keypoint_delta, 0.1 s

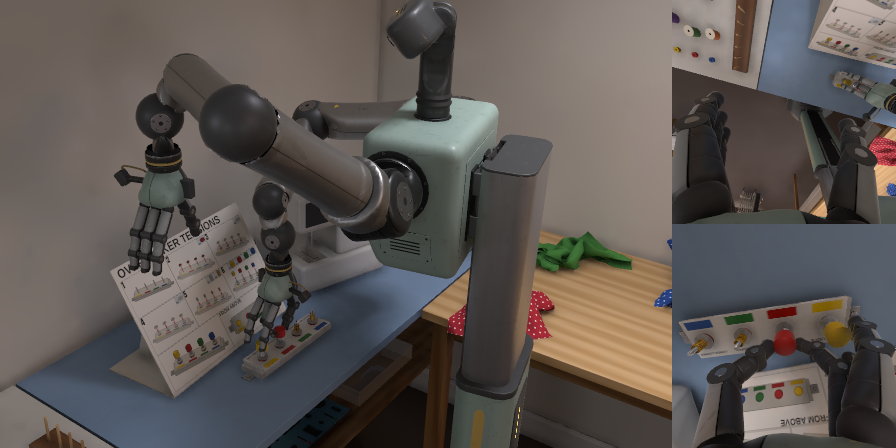R -112 973 1492, 0 100 -1, -64 -1 -77, 20, tips 0 -19 144, 23 78 145, 0 19 147, -23 78 145. L -277 618 1202, 0 100 0, 40 0 92, 126, tips 0 76 145, 23 -74 147, 0 -74 147, -23 -74 147. Base. Camera 1047, 1 43 90, 100 -2 0

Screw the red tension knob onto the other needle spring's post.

R501500501497499479501500521t500511496i500500500m500480492r500500500 L500500500 B500500500
